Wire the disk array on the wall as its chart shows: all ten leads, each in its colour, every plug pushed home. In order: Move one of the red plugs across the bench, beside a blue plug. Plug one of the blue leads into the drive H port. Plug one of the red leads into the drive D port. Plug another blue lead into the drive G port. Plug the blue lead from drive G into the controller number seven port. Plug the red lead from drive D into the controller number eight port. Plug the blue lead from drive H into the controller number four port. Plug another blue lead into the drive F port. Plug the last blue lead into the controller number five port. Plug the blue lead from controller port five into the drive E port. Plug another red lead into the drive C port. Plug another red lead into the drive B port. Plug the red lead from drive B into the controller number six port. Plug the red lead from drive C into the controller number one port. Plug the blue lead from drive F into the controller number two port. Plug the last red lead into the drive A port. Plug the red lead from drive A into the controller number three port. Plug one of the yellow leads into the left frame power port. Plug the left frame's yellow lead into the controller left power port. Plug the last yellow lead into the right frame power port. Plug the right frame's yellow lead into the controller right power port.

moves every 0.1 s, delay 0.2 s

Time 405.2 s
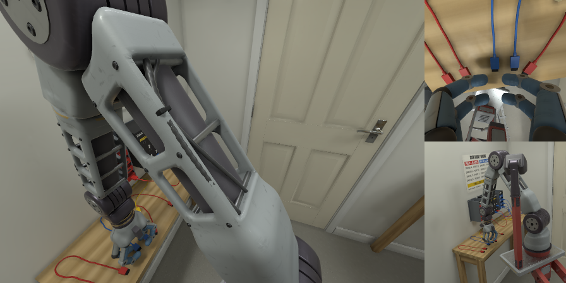C530 R442636315507600497547500588021t518482631i518518630m482518630r482482630e473487299

hold
hold
hold
R500500501
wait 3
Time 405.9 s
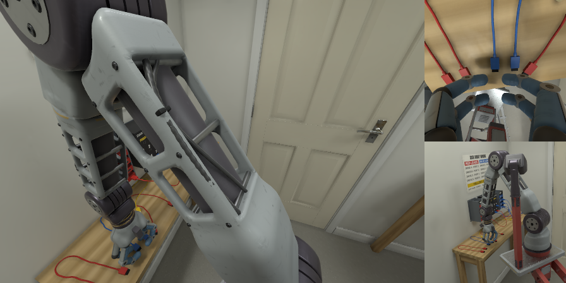C530 R442636315507600496547500588021t518482631i518518630m482518630r482482630e473487300

R495502502501497503500
R490506504503493507500
R483510508504488511500
R479513509505486513500
R480514509504488511500
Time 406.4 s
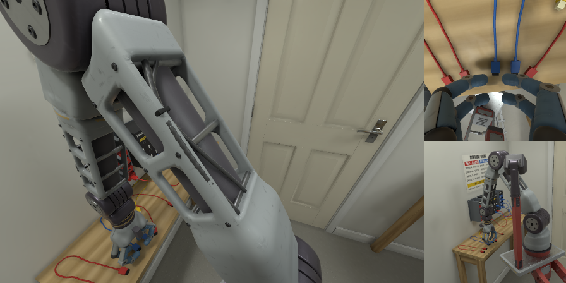C530 R439638316501600499541500591021t518482631i518518630m482518630r482482630e472488300

R485513507503492508500
R490510505
R495507503
hold
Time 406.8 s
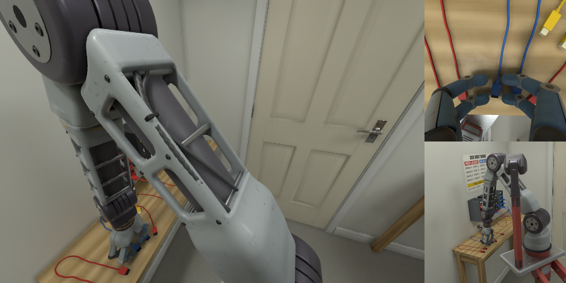C530 R431643320487599503527500596021t518482631i518518630m482518630r482482630e467492303

hold
hold
Rt500503500i500499500m500500501r500501500
Rt500506500i500495500m500497501r500505500
hold
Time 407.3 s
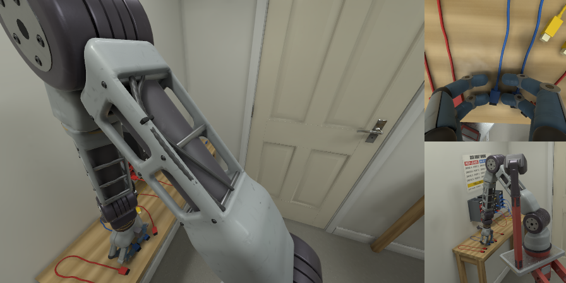C530 R431644321487599504527500596021t518482631i518518630m482517629r482482630e467493304

Ri500495500m500497501r500505500
Rt500500499i500498499m500498500r500503499
Rt500501498i500497498m500496498r500504497
Rr500504497
